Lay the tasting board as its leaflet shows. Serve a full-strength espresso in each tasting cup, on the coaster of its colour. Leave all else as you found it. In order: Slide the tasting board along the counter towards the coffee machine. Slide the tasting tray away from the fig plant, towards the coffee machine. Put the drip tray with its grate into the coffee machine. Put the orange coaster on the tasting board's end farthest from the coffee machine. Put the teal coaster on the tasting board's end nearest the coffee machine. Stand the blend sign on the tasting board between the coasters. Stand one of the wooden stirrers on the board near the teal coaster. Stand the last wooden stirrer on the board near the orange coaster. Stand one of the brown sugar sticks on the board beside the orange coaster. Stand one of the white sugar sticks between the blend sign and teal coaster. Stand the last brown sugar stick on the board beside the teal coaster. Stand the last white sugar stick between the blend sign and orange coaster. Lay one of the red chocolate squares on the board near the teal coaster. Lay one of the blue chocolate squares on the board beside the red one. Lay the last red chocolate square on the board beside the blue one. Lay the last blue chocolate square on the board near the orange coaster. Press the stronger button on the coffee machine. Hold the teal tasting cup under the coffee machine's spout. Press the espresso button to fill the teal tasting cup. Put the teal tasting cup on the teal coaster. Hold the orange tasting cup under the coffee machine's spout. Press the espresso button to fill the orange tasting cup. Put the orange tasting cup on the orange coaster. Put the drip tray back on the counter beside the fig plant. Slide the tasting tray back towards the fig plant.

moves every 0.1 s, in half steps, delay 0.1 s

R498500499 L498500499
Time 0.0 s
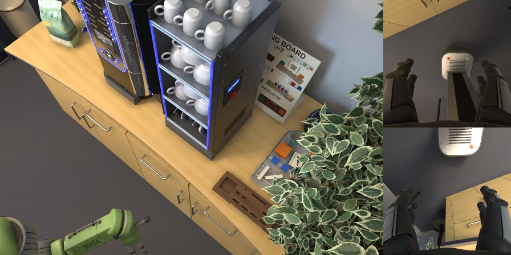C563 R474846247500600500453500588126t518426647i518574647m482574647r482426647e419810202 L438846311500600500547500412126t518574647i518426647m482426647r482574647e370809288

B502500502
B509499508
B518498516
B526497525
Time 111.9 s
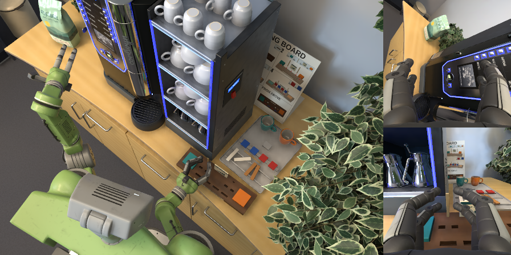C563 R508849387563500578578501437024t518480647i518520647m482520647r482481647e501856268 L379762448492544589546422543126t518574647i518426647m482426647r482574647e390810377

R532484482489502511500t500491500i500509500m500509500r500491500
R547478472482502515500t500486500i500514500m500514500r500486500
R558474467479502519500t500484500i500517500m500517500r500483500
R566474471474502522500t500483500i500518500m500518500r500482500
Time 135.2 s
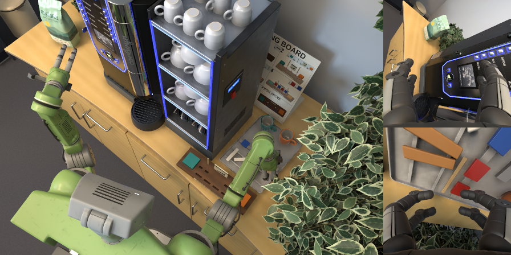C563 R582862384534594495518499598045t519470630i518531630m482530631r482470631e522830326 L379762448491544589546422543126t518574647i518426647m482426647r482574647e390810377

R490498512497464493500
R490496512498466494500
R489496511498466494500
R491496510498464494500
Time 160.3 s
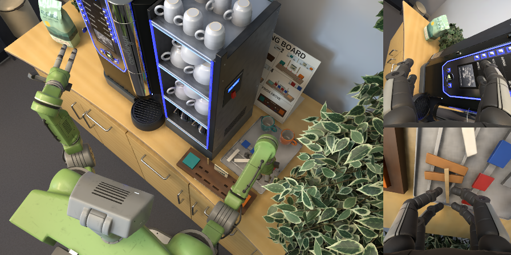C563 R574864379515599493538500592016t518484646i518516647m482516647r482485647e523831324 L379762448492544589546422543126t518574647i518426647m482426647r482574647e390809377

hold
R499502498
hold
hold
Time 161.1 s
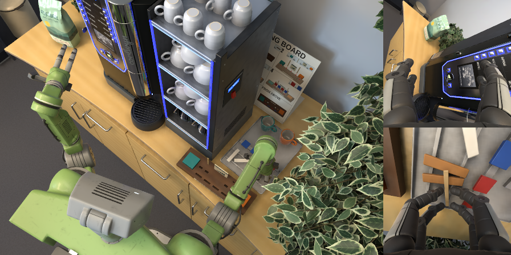C563 R573865380515599494538500592007t518489647i518511646m482511647r482489647e523832324 L379762448492544589546422543126t518574647i518426647m482426647r482574647e390810377

R500500496t500505500i500496500m500494500r500506500
Rt500499500i500501500m500494500r500506500
Rt500503498i500495498m500496498r500504498
Rt500510495i500486494m500488493r500512493
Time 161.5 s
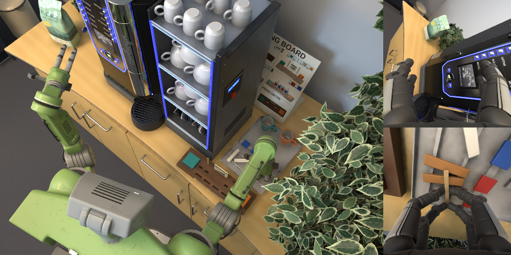C563 R573865379515599493538500592006t518489647i518511646m482507647r482493647e523832324 L379762448492544589546422543126t518574647i518426647m482426647r482574647e390809377

Rt500516493i500478489m500480488r500520488
Rt500517492i500476487m500478487r500522487
hold
R499494498
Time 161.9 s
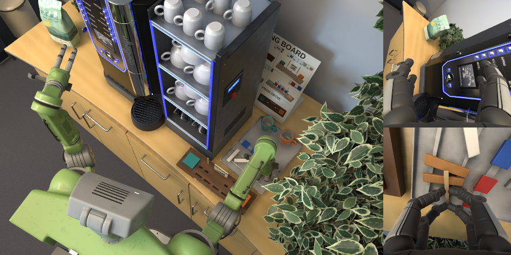C563 R574865379515599493538500592002t518491646i518509646m482506646r482494646e523832324 L379762448492544589546422543126t518574647i518426647m482426647r482574647e390809377

R499486498
R499478498
R501476497
R501484497
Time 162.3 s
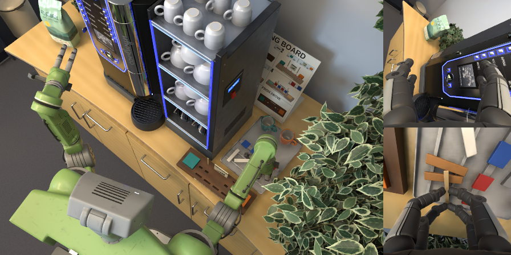C563 R574861379515599494538500592002t518491646i518509646m482506646r482494646e524829325 L379762448492544589546422543126t518574647i518426647m482426647r482574647e390809377

Re500488500 Le503500503
hold
hold
R499500496500494500500
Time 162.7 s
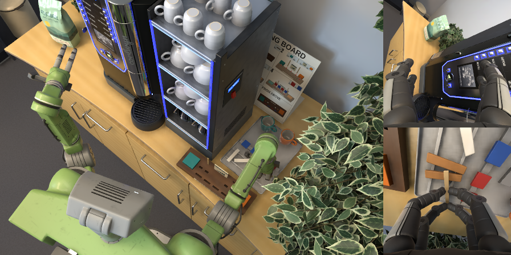C563 R574861379515599493538500593002t518491646i518509646m482506646r482494646e523827324 L379762448491544589546422543126t518574647i518426647m482426647r482574647e390810377

R499498496501486497500
R499500496501478497500
R500500496501472497500
R500500496500470496500
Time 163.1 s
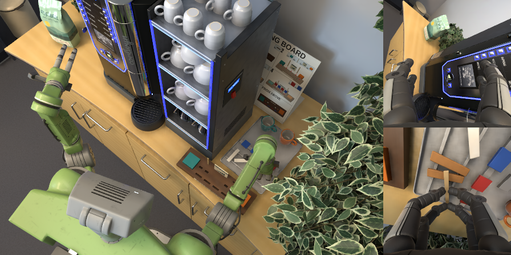C563 R573861379517598497524499597002t518491646i518509646m482506646r482494646e522829323 L379762448492544589546422543126t518574647i518426647m482426647r482574647e390810377

R500500494500466496500
R498500494500464496500
R498500494500464496500
R499500496502464495500
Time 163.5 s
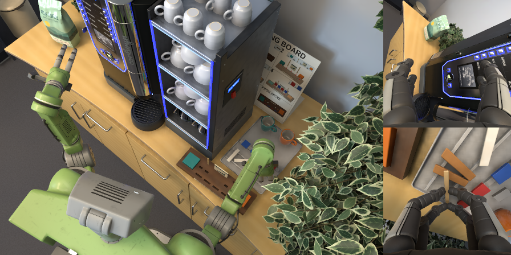C563 R573861379521598502498499600002t518491646i518509646m482506646r482494646e520832320 L379762448491544589546422543126t518574647i518426647m482426647r482574647e390810377

R500502496502464495500
R500502494500464496500
R500500494500464496500
R500502494501464497500
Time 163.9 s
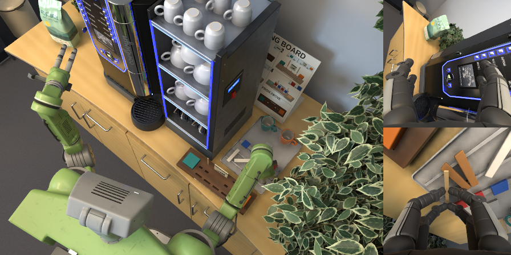C563 R573862378523597510468498595002t518491646i518509646m482506646r482494646e519834316 L379762448492544589546422543126t518574647i518426647m482426647r482574647e390810377

R499502496501464497500
R499500496502464495500
R500500494502464495500
R500500494500464496500
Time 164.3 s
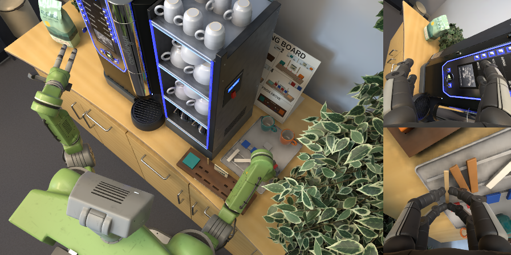C563 R573862378522596517443499582002t518491646i518509646m482506646r482494646e517836313 L379762448492544589546422543126t518574647i518426647m482426647r482574647e390810377

R500500496500464496500
R500502496501470497500
R500506496501474497500
R500514496501482497500
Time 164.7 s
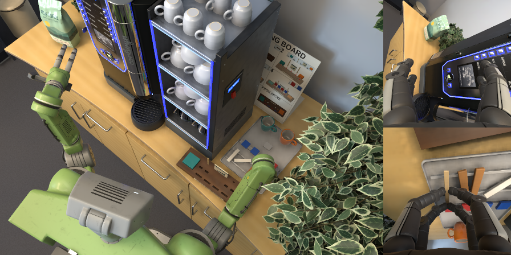C563 R573863377521595522428500569002t518491646i518509646m482506646r482494646e517838310 L379762448492544589546422543126t518574647i518426647m482426647r482574647e390810377

R500522496501490497500
R499516498502496499500
R499506498
hold
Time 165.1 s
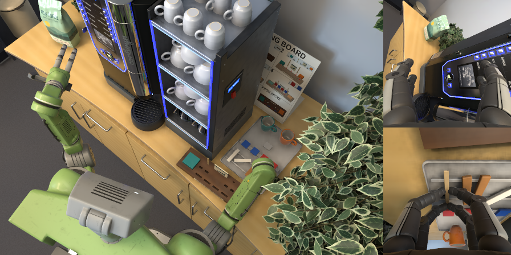C563 R573866377520595523425500566002t518491646i518509646m482506646r482494646e516839309 L379762448492544589546422543126t518574647i518426647m482426647r482574647e390810377

hold
Rt500512494i500482491m500483491r500517491
Rt500504498i500494497m500494497r500506497
Rt500499500i500501500m500501500r500499500
Rt500499500i500501500
Rt500498500i500501500m500502500r500498500
Rt500498500i500502500m500502500r500498500
Rt500495500i500505500m500507500r500493500
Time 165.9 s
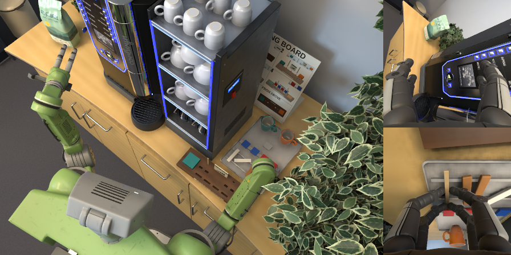C563 R573866377520595523425500566008t518488646i518512646m482508646r482492646e516839309 L379762448492544589546422543126t518574647i518426647m482426647r482574647e390810377

Rt500494500i500506500m500508500r500491500
Rt500496500m500507500
Ri500502500
R499496498
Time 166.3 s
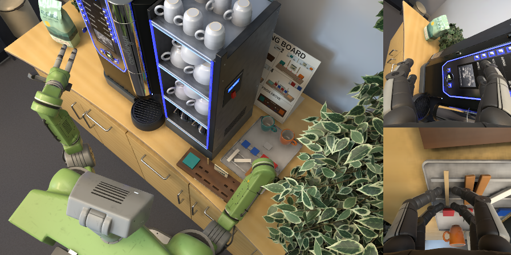C563 R573866377520595523425500566019t518483646i518517646m482516646r482484646e516839309 L379762448492544589546422543126t518574647i518426647m482426647r482574647e390810377

R499480498500498500500
R499464498498496501500
R497466499496492501500
R494480502496484501500
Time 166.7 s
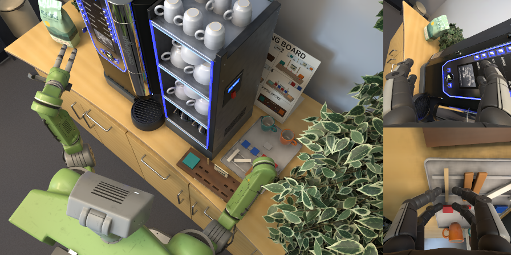C563 R573861377520595523423500564019t518483646i518517646m482517646r482483646e517836310 L379762448491544589546422543126t518574647i518426647m482426647r482574647e390810377

R491490505494478502500
R489492506491472505500
R489492506491466505500
R489492506491464505500
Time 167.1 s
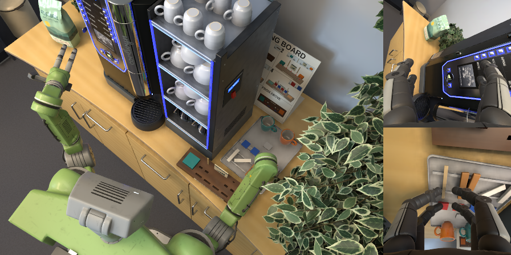C563 R571859379512597521411501546019t518483646i518517646m482517646r482483646e519832313 L379762448492544589546422543126t518574647i518426647m482426647r482574647e390810377

R488492507489464504500
R486492509489462504500
R486492509491462504500
R490494508493464503500
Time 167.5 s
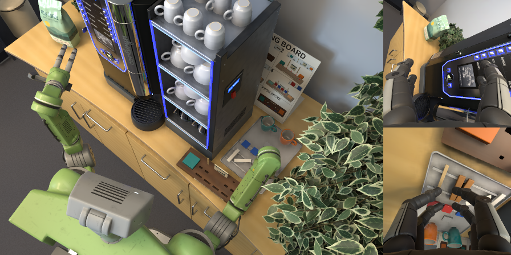C563 R568858381505599516403501523019t518483646i518517646m482517646r482483646e521826316 L379762448491544589546422543126t518574647i518426647m482426647r482574647e390810377

R490494508492462501500
R490496508494462500500
R492498507495462498500
R492498507495462498500
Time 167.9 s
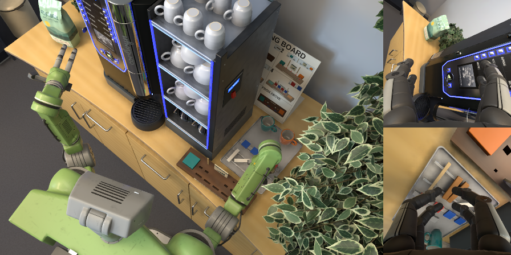C563 R566857383500599511400501495019t518483646i518517646m482517646r482483646e522822319 L379762448492544589546422543126t518574647i518426647m482426647r482574647e390810377

R491498505495462498500
R492496507495462498500
R492496507495462498500
R492496507496462500500
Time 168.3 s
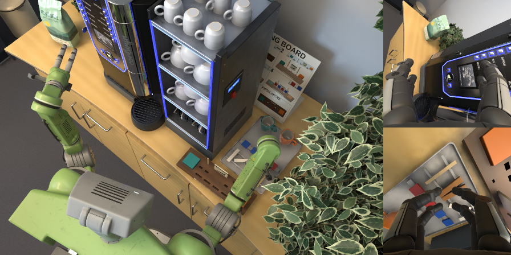C563 R564857385499600507406502466019t518483646i518517646m482517646r482483646e522818321 L379762448491544589546422543126t518574647i518426647m482426647r482574647e390810377

R496494506496460500500
R498492505495460498500
R500492504496460500500
R501490504496460500500
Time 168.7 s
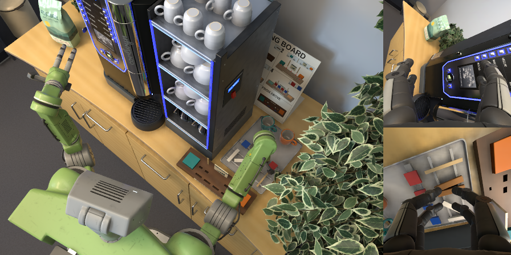C563 R561857387500600503419502441019t518483646i518517646m482517646r482483646e521816323 L379762448491544589546422543126t518574647i518426647m482426647r482574647e390809377

R504490500496460501500
R506492498496460501500
R511494494499458503500
R514494493501458502500
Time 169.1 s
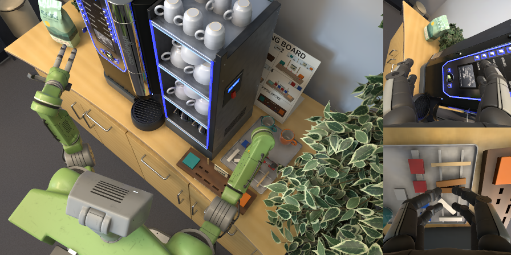C563 R561857388501600499439500421019t518483646i518517646m482517646r482483646e521813324 L379762448492544589546422543126t518574647i518426647m482426647r482574647e390809377

R517496489501460504500
R517498487501460504500
R518500487502460506500
R518500487503462507500
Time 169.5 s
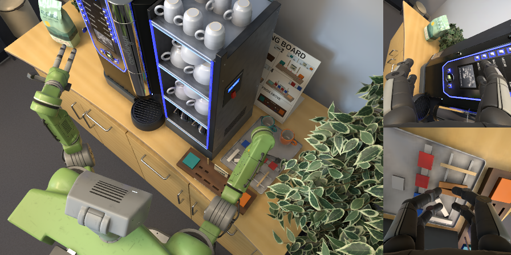C563 R562856387503600499466500406019t518483646i518517646m482517646r482483646e521811324 L379762448492544589546422543126t518574647i518426647m482426647r482574647e390809377

R518502487503462507500
R517502487504462509500
R517502487504462511500
R518502487504464511500
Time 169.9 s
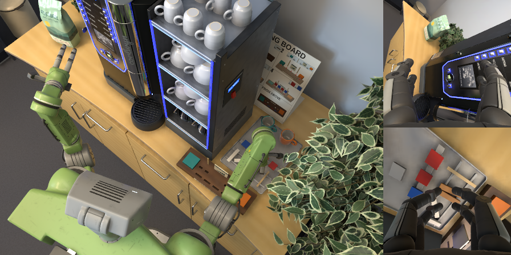C563 R564856386505600498500498400019t518483646i518517646m482517646r482483646e521809323 L379762448492544589546422543126t518574647i518426647m482426647r482574647e390809377

R518502487504464511500
R520502486504466511500
R523502483506466511500
R525502480506466511500e518506491
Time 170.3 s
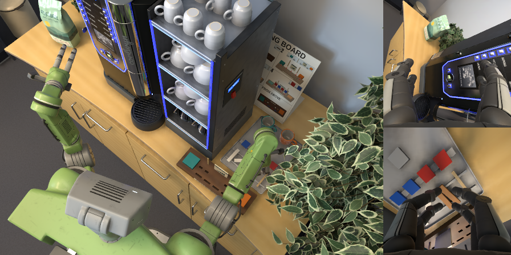C563 R566857385505600497526496403019t518483646i518517646m482517646r482483646e522807323 L379762448492544589546422543126t518574647i518426647m482426647r482574647e390809377

R526502479507468512500
R526502479507468512500
R528502479505468513500
R526504479505470513500e521504494
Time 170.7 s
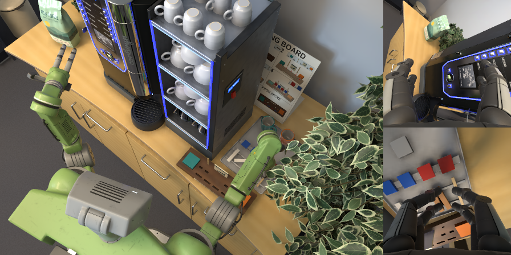C563 R570857382505600497553495416019t518483646i518517646m482517646r482483646e523807322 L379762448492544589546422543126t518574647i518426647m482426647r482574647e390809377

R525506480504472511500e519508493
R523512483503472507500
R523508487502476506500
R517508487501484504500
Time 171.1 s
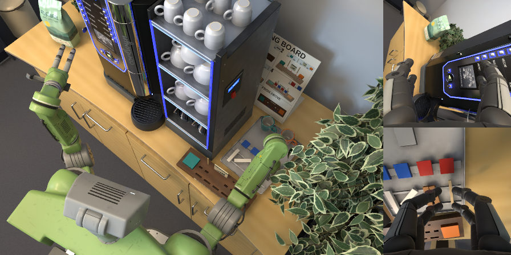C563 R573857380501600500571499430019t518483646i518517646m482517646r482483646e526808321 L378762448492544589546422543126t518574647i518426647m482426647r482574647e390810377

R509508490501492502500
R505506492
R504506492499500503500
hold
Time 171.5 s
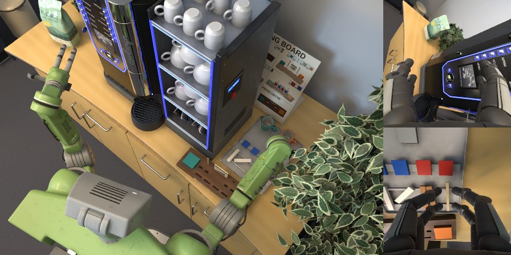C563 R574857379501600500575499434019t518483646i518517646m482517646r482483646e526807320 L379763448492544589546422543126t518574647i518426647m482426647r482574647e390810377

hold
R506522493
R508538493501502502500
R507548491
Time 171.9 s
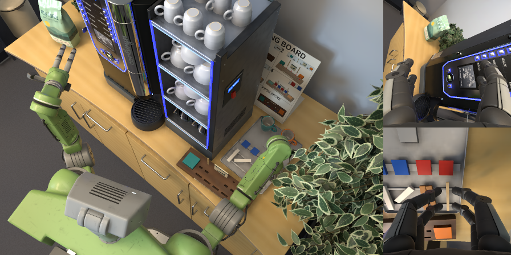C563 R574859379501600500575499434019t518483646i518517646m482517646r482483646e526809320 L378762448492544589546422543126t518574647i518426647m482426647r482574647e390810377

R508542493
R508538493499502503500
R505530492
R504520492
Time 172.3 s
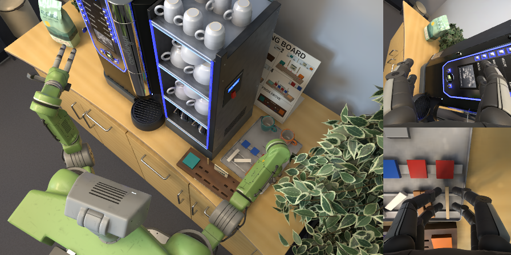C563 R575866379500600500575500434019t518483646i518517646m482517646r482483646e527812320 L378763448492544589546422543126t518574647i518426647m482426647r482574647e390810377

hold
hold
hold
Rt500505500i500496500m500496500r500504500
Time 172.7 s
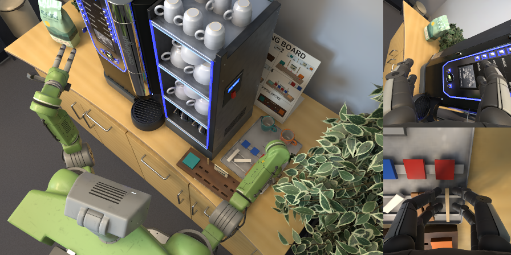C563 R575867379500600500575500434019t518483646i518517646m482517646r482483646e526813320 L378763448492544589546422543126t518574647i518426647m482426647r482574647e390810377

hold
Rt500505500i500496500
Rt500505500i500496500m500496500r500504500
Rt500505500i500496500
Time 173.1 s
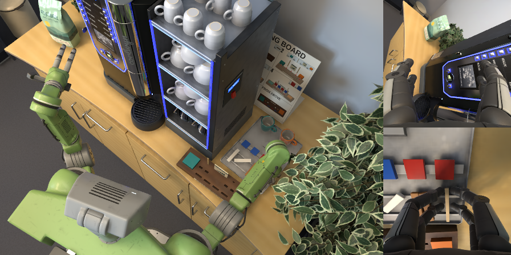C563 R575867379500600500575500434009t518488646i518513646m482513646r482487646e526813320 L378763448492544589546422543126t518574647i518426647m482426647r482574647e390810377

Rt500505500i500496500m500496500r500504500
Rt500499500i500501500m500496501r500504501
Rt500503498i500495498m500497499r500504499
Rt500510495i500485493m500488494r500512494
